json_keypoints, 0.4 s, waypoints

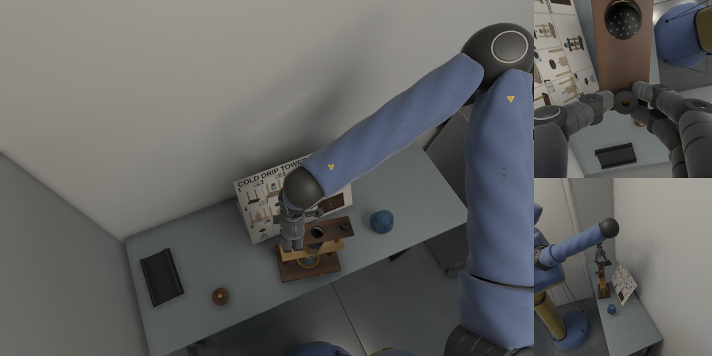R 555 -137 356, -1 1 -100, -89 46 1, 18, tips 0 -21 176, 15 20 178, -15 20 177. Base. Camera 322 87 1342, 39 -25 -89, -56 -83 -1
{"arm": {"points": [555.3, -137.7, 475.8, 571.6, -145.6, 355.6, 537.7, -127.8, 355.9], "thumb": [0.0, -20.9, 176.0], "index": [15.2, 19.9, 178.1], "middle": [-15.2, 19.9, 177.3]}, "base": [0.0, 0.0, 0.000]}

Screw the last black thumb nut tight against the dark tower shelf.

{"arm": {"points": [552.6, -138.1, 476.2, 556.0, -148.4, 356.1, 548.5, -126.2, 356.3], "thumb": [0.0, -11.7, 172.7], "index": [15.2, 12.4, 175.7], "middle": [-15.2, 14.4, 175.3]}, "base": [-0.1, 0.2, 0.000]}
